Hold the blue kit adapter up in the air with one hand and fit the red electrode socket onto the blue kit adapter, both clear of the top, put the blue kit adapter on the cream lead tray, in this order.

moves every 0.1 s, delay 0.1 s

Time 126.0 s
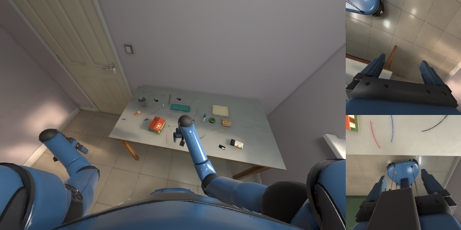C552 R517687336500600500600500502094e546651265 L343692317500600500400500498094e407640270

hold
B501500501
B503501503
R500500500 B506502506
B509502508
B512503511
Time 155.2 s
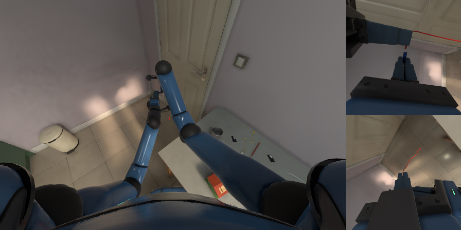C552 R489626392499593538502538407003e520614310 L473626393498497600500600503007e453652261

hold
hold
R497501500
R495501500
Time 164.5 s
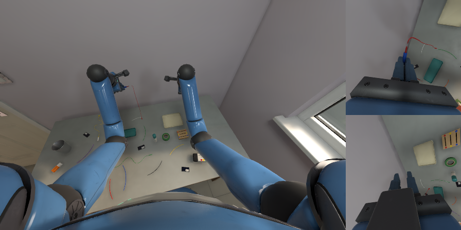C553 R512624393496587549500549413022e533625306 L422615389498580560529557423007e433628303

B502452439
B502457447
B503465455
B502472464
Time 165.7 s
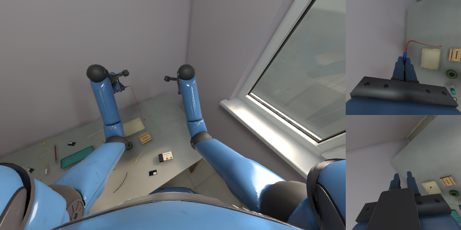C552 R513623393496587550500550413022e535625307 L422615389499580560529558424007e435629303

hold
hold
hold
hold
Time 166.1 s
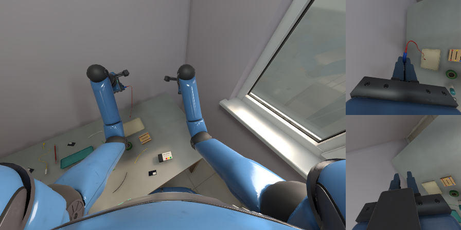C553 R512623393496587550500550413022e533625307 L422615389498580560529558424007e433628303

hold
hold
hold
hold
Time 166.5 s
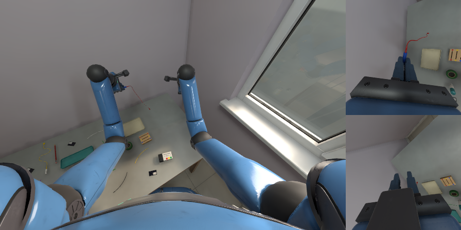C552 R512623393496587550500550413022e534625307 L422615389498580560529558424007e434628303

hold
hold
hold
hold
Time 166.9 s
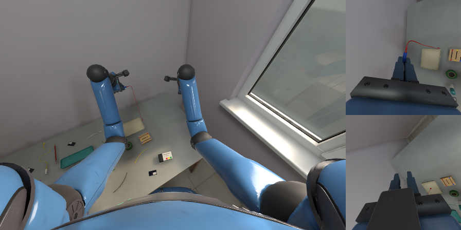C552 R512623393496587550500550413022e534625307 L422615389498580560529558424007e434628303

hold
hold
hold
hold
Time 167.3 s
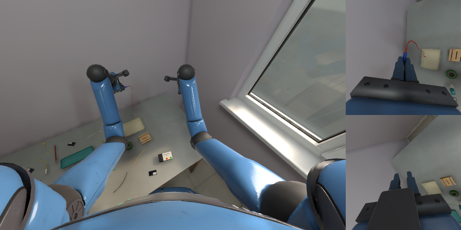C553 R512623393496587550500550413022e534625307 L422615389498580560529558424007e434628303

hold
hold
hold
hold
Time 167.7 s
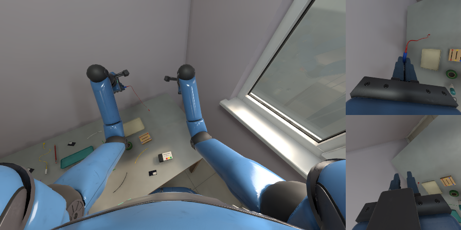C552 R512623393496587550500550413022e534625307 L422615389498580560529558424007e434628303

hold
hold
hold
hold
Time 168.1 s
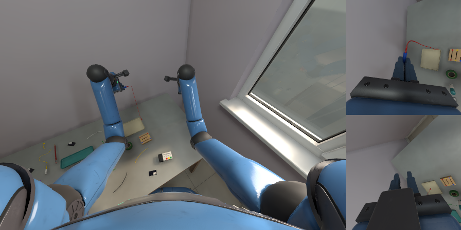C552 R512623393496587550500550413022e534625307 L422615389498580560529558424007e434628303

hold
hold
hold
hold
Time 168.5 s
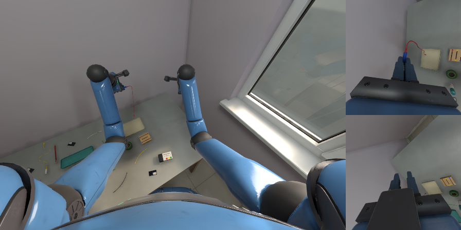C552 R512623393496587550500550413022e534625307 L422615389498580560529558424007e434628303

hold
hold
hold
hold
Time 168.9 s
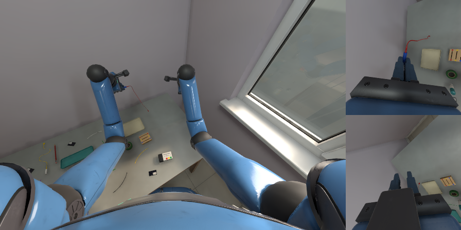C552 R512623393496587550500550413022e534625307 L422615389498580560529558424007e434628303

hold
hold
hold
hold
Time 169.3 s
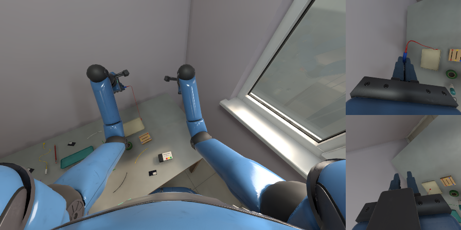C552 R512623393496587550500550413022e534625307 L422615389498580560529558424007e434628303

hold
hold
hold
hold
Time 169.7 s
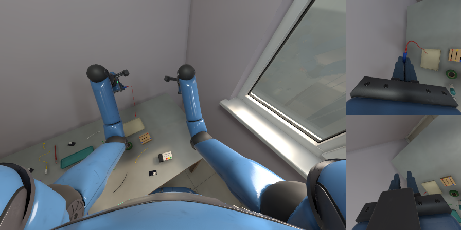C552 R512623393496587550500550413022e534625307 L422615389498580560529558424007e434628303

hold
L500510499498500500500
L500522499496499499500
L501537498494498499500
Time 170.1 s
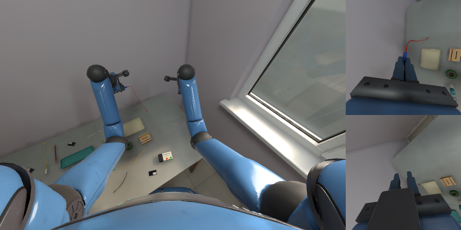C552 R512623393496587550500550413022e534625307 L422616389498581559529557423007e434629303

L501548497492498499500
L501553497490498498500
L501554497489497498500
L500554497488497498500
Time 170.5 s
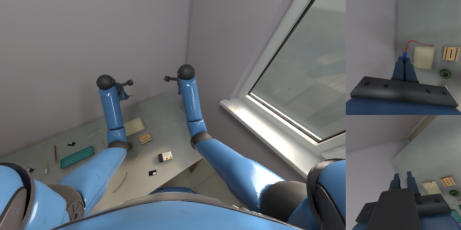C552 R512623393496587550500550413022e534625307 L423636388499587549533546418007e436634298

L500554496488497498500
L501554496488497499500
L501554497489497499500
L500554497489496499500
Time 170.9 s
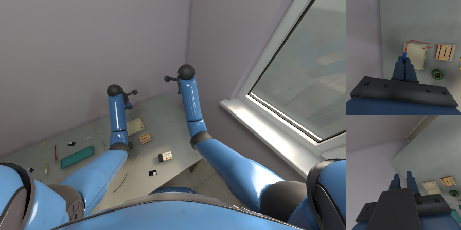C552 R512623393496587550500550413022e534625307 L423660387499595531538529412007e437635296

L499553496488496499500
L495551494489497499500
L490548491490498500500
L483542488492498500500
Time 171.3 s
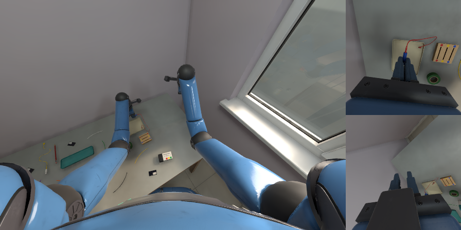C552 R512623393496587550500550413022e534625307 L422685385500599514543512411007e436633298

L477538486494498500500
L474534485495498500500
L476531486496498500500
L483525490497499500500
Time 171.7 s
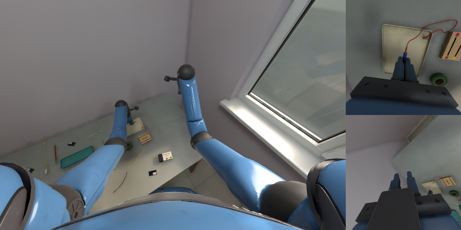C553 R512623393496587550500550413022e534625307 L413702379500600503546502411007e432630301

L491518495
L496512498
L498507499
hold
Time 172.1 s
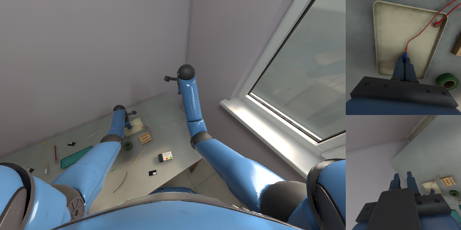C553 R512623393496587550500550413022e534625306 L408712376500600500547500412007e429627304

hold
hold
hold
hold
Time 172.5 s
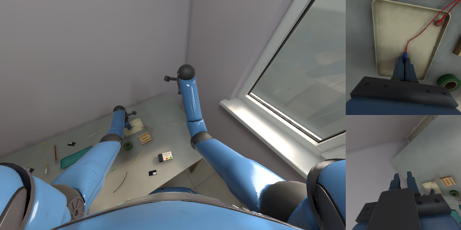C552 R512623393496587550500550413022e534625307 L407712376500600500547500412007e429627304

hold
hold
hold
hold
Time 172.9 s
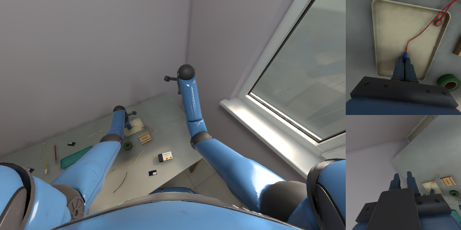C553 R512623393496587550500550413022e534625307 L407712376500600500547500412007e429627304

L500500500
hold
L500500500500500500517
hold
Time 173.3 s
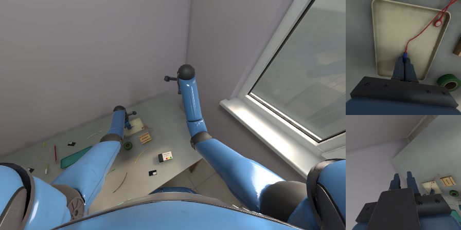C552 R512623393496587550500550413022e534625307 L407712376500600500547500412007e429627304

hold
hold
L500498500
L500493500
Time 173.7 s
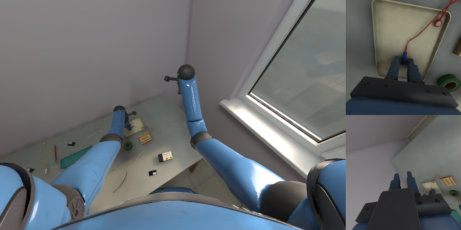C552 R512623393496587550500550413022e534625307 L407712376500600500547500412024e429626304

L501487499
L501475497
L502464495
L503459491
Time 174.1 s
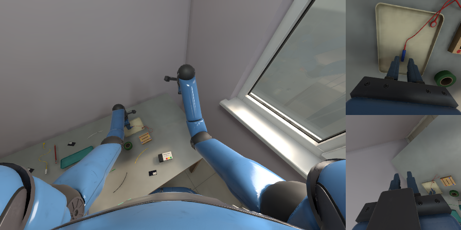C553 R512623393496587550500550413022e534625306 L408706376500600500547500412024e430630301

L503458487
L503462487
L503467489
L502476493
